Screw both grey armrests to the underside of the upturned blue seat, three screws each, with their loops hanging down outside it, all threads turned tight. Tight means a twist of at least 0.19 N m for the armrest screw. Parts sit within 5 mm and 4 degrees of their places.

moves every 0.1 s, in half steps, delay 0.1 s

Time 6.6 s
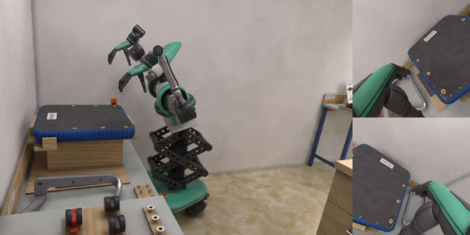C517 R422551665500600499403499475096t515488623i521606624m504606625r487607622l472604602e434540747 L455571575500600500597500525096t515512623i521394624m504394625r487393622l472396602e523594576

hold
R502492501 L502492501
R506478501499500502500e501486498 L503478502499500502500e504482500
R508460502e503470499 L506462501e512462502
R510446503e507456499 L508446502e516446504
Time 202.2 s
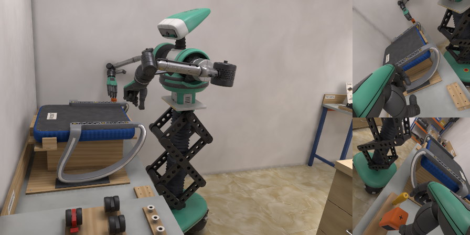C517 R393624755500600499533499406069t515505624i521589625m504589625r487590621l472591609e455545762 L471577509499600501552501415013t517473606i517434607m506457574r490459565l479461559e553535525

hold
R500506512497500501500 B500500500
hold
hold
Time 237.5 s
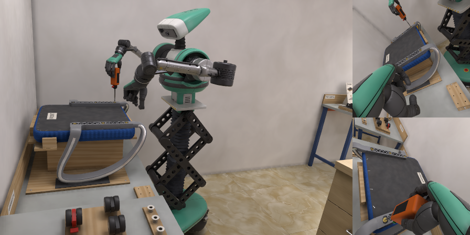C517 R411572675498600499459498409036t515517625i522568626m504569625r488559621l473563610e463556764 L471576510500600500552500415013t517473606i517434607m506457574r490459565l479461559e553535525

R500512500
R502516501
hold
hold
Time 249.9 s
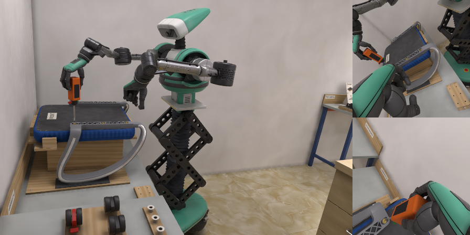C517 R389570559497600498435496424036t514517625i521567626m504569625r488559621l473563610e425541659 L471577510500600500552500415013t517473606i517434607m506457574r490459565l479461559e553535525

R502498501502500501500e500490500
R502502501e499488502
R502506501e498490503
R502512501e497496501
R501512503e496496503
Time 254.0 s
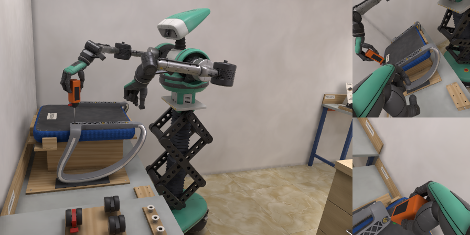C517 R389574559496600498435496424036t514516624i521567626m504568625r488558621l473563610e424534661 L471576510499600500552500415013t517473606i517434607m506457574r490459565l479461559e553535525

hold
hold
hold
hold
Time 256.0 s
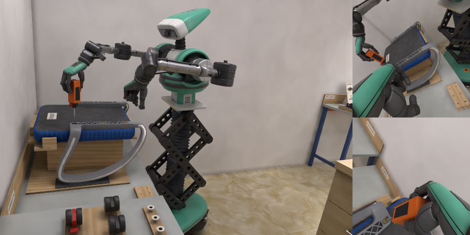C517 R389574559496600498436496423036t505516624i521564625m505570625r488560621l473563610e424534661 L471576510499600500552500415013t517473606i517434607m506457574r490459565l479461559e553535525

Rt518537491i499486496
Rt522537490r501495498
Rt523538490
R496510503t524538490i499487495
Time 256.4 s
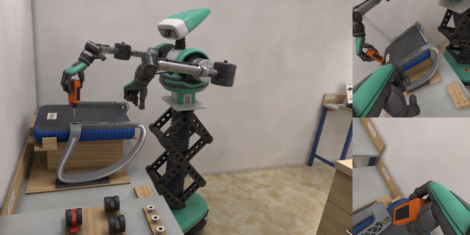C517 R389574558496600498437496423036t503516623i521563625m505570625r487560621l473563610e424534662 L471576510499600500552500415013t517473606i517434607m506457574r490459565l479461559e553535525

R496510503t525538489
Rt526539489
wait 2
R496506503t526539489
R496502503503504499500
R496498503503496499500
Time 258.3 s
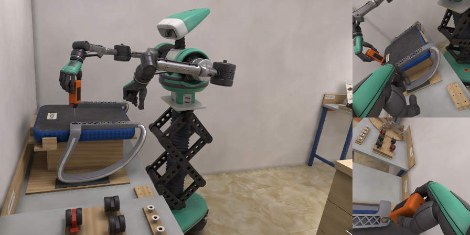C517 R389573559497600497492497400034t527518624i520568626m504566625r488560621l473563610e424537660 L470577510500600500552500415013t517473606i517434607m506457574r490459565l479461559e553535525

Rt495533491
Rt494533491i501478493
Rt493533490
hold
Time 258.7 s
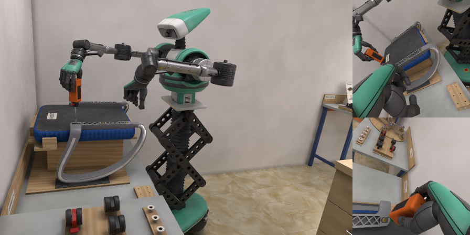C517 R389572559498600497492497400035t523518625i521568626m503567625r487558621l473563610e425535660 L471577510500600500552500415013t517473606i517434607m506457574r490459565l479461559e553535525

hold
R502492501t496534490m501489496r501500500
R505486503
R517474507500502500500
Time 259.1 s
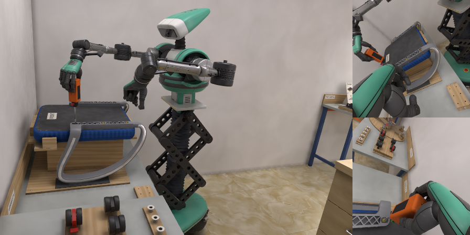C517 R390572559498600497492497400036t519517625i521568626m503568626r488559621l473563610e425535660 L471577510500600500552500415013t517473606i517434607m506457574r490459565l479461559e553535525

R532468513500506500500
R553466520500514500500t498534490m501488495r500498499
R569472527500522500500e479466559
R581484531500530500500e483462559
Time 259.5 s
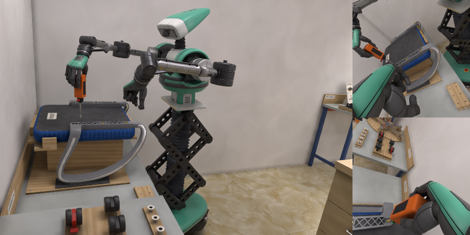C517 R399566563497600497483497402036t517517625i521568626m504569626r488559621l473563610e420530670 L470577510500600500552500415013t517473606i517434607m506457574r490459565l479461559e553535525

R583492532500534500500e490462547
R578500528501530498500e497466535
R569504525501524498500
R554508519501514498500
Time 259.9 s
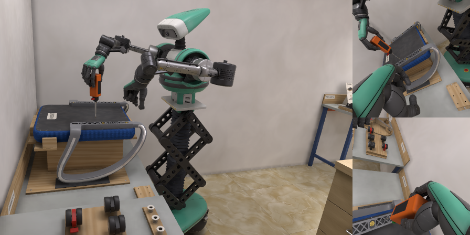C517 R415566569497600497463496407036t516517625i521568626m504569626r488559621l473563610e419523678 L471576510499600500552500415013t517473606i517434607m506457574r490459565l479461559e553535525

R540512515501506498500t498534490i499479493
R522506510
R511502504
hold
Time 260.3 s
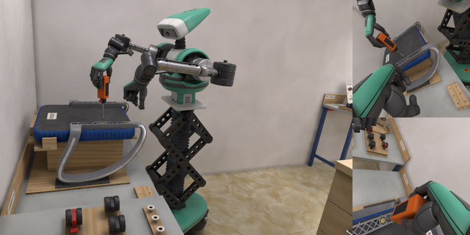C517 R420568571497600498460497408036t514517625i522567626m504569626r488559621l473563610e419523679 L471577510500600500552500415013t517473606i517434607m506457574r490459565l479461559e553535525

hold
hold
R502500501
R502504501499502502500
R502508501t502534490
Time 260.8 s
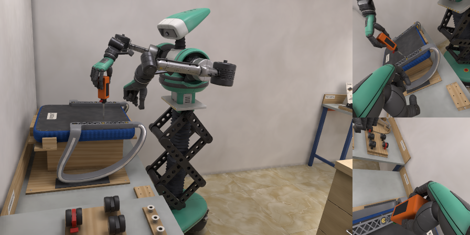C517 R421568571497600498460497408036t514517625i522567626m504569626r488560621l473563610e419523679 L471577510500600500552500415013t517473606i517434607m506457574r490459565l479461559e553535525

R502508501
R502506501499500502500
R500502500
R500500500
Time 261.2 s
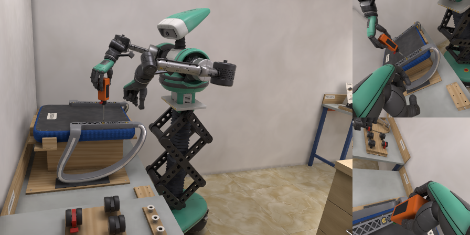C517 R421570571496600497460496409036t514517625i522567626m504569626r488560621l473563610e419524679 L471577510500600500552500415013t517473606i517434607m506457574r490459565l479461559e553535525

hold
hold
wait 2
R503498499502500501500
R503502499
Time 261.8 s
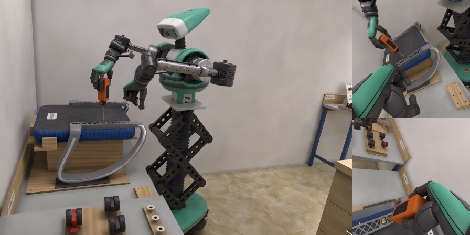C517 R421571571496600497460496409036t514517625i522567626m504569626r488560621l473563610e419524679 L471577510500600500552500415013t517473606i517434607m506457574r490459565l479461559e553535525

R502508501t503534490
R501512503
R499512502
R500510500
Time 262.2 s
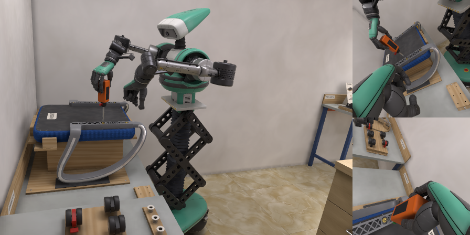C517 R421572571495600498460496409036t515517625i522567626m504569626r488559621l473563610e419525678 L471577510500600500552500415013t517473606i517434607m506457574r490459565l479461559e553535525

R500512500
hold
hold
hold
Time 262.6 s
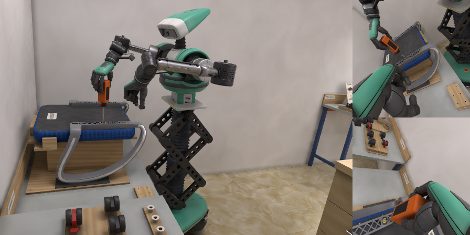C517 R421573570495600497460496409036t515517625i522567626m504569625r488559621l473563610e419525678 L471576510499600500552500415013t517473606i517434607m506457574r490459565l479461559e553535525

hold
hold
R501510503
hold
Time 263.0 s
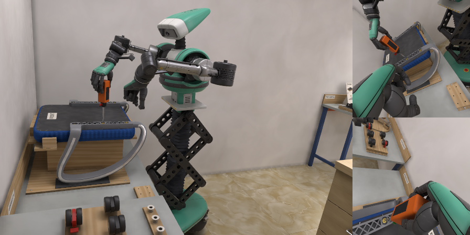C517 R421573570495600498460496409036t515517625i522567626m504569625r488559621l473563610e419525678 L471576510499600500552500415013t517473606i517434607m506457574r490459565l479461559e553535525

hold
R500510500
hold
hold
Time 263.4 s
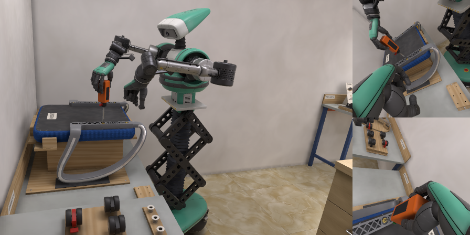C517 R421573570495600497460496409036t515517625i522567626m504569625r488559621l473563610e419525678 L471576510499600500552500415013t517473606i517434607m506457574r490459565l479461559e553535525

R499510502
hold
R499510502
hold
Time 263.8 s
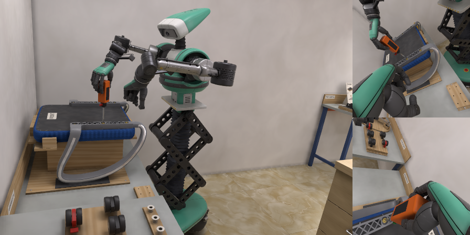C517 R421573570495600497460496409036t515517625i522567626m504569625r488559621l473563610e419525678 L471576510499600500552500415013t517473606i517434607m506457574r490459565l479461559e553535525

hold
R499512502
hold
hold
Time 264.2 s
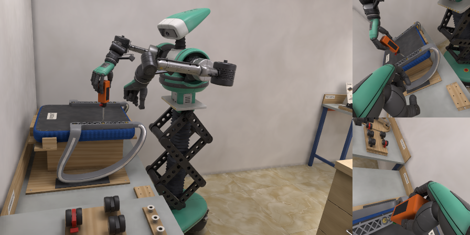C517 R421573571495600497460496409036t515517625i522567626m504569625r488559621l473563610e418525678 L471576510499600500552500415013t517473606i517434607m506457574r490459565l479461559e553535525

hold
hold
hold
hold
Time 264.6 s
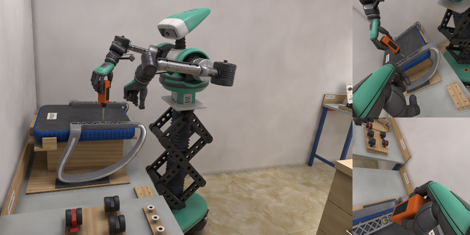C517 R421573571495600497460496409036t515517625i522567626m504569625r488559621l473563610e418525678 L471576510499600500552500415013t517473606i517434607m506457574r490459565l479461559e553535525

R500512500
hold
hold
hold
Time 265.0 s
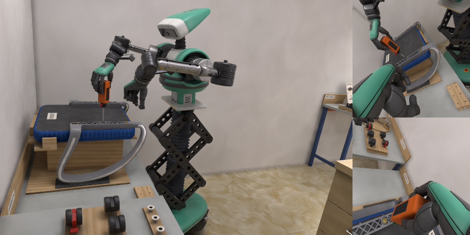C517 R421573570495600497460496409036t515517625i522567626m504569625r488559621l473563610e418526678 L471576510499600500552500415013t517473606i517434607m506457574r490459565l479461559e553535525

hold
hold
R499512502
hold
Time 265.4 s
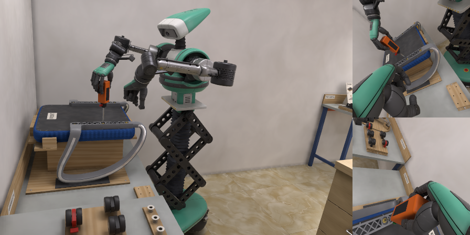C517 R421574570495600497460496409036t515517625i522567626m504569625r488559621l473563610e418526678 L471576510499600500552500415013t517473606i517434607m506457574r490459565l479461559e553535525

Rt503535490i498480493r500499500
hold
hold
hold
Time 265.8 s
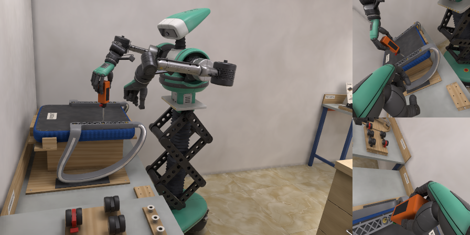C517 R421574570495600497460496409036t515517625i520567626m504569625r488559621l473563610e418526678 L471576510499600500552500415013t517473606i517434607m506457574r490459565l479461559e553535525

hold
hold
hold
hold
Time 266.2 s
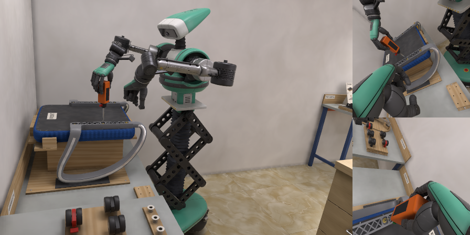C517 R421574570495600498460496409036t515517625i520567626m504569625r488559621l473563610e418526678 L471576510499600500552500415013t517473606i517434607m506457574r490459565l479461559e553535525

hold
hold
hold
hold
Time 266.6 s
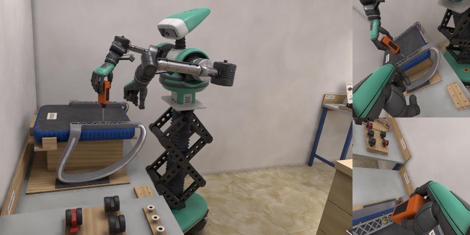C517 R421574570495600498460496409036t514517625i520567626m504569625r488559621l473563610e418526678 L471576510499600500552500415013t517473606i517434607m506457574r490459565l479461559e553535525

hold
hold
hold
Rt510535490i500482494r501497499
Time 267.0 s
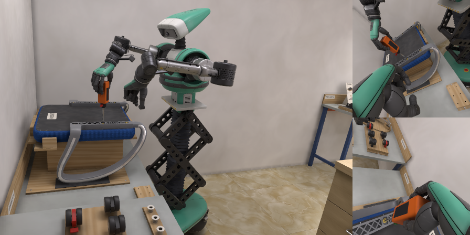C517 R421574570495600497460496408036t508517624i520566625m504570625r487561621l473563610e418526678 L471576510499600500552500415013t517473606i517434607m506457574r490459565l479461559e553535525

Rt514535490m500485495r501496499
Rt519536490i499485495
Rt522537490
Rt524537490
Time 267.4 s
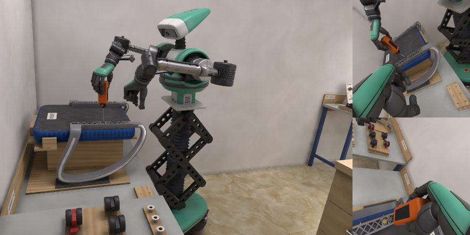C517 R421574570495600497462495408036t503516623i521563625m506570625r488561622l473563610e418526678 L471576510499600500552500415013t517473606i517434607m506457574r490459565l479461559e553535525

hold
Rt526538489r500495498
hold
R498504503t527539489
R498500503503502499500
R499496502503492499500e501494503
R499492502501482498500
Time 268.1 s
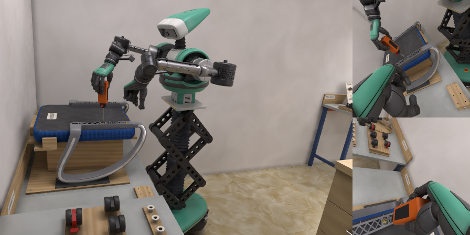C517 R421574570495600497465496407036t506515624i521564625m506570625r487559621l473563610e418526679 L471577510499600500552500415013t517473606i517434607m506457574r490459565l479461559e553535525

R501490503500474500500t524539488r500498500
R502490501500472500500
R502490501500470500500t520538488i498483494r500501500
R504490500501466498500i498482494m499486495r500504501
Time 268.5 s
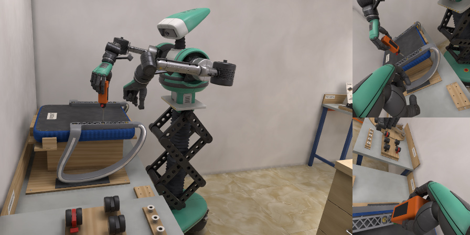C517 R421574571496600497482496402037t513516625i521566626m505570626r487558621l473563610e417528680 L470577510500600500552500415013t517473606i517434607m506457574r490459565l479461559e553534525

R504490500499464497500t516537488r500502501
R506490501498466499500t512536488m500488495r500499500
R503490502500470500500
R504488500500476500500t505535490i500479493r500500499
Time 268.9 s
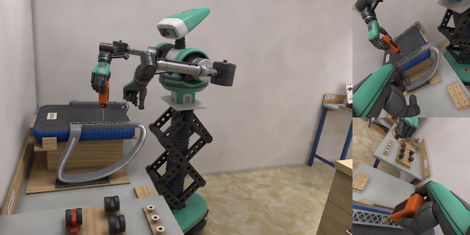C517 R421574571497600496512496401035t524517625i519568626m503567625r487559621l473563610e417534680 L470577510500600500552500415013t517473606i517434607m506457574r490459565l479461559e553534525

R503488502500486500500t501534490m501490496r500501500
hold
Rt497533490r501498500
Rt494532491i502478493
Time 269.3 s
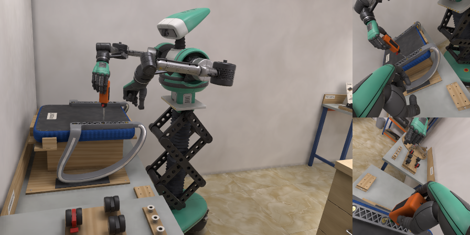C517 R421572571497600495521496402034t527518624i518568626m503566625r487559621l473563610e417535679 L471576510499600500552500415013t517473606i517434607m506457574r490459565l479461559e553534525

hold
Rt492533490r500501500
R500502500
R500502500e500496500
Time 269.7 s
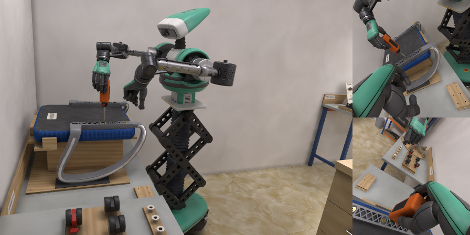C517 R421572571497600496520496402035t522518625i521568626m504567625r488559621l473563610e417535679 L470577510500600500552500415013t517473606i517434607m506457574r490459565l479461559e553534525

Rt496534490r500497499e500496500
R499498502500498500500
hold
Rt498534490m501487495r500500499
